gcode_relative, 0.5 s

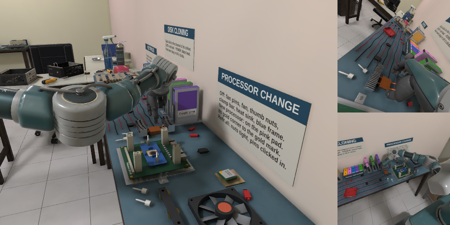R 623 17 72, 1 3 -100, 15 99 3, 50, tips 15 14 124, 24 79 125, 6 79 125, -10 40 66, -21 39 60. Base. Camera 371 -773 429, 34 86 -38, 93 -37 -1

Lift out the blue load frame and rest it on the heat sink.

G91 G1 X-19.7 Y-52.4 Z27.1 A0.0 B-0.1 C-28.6 S49.8
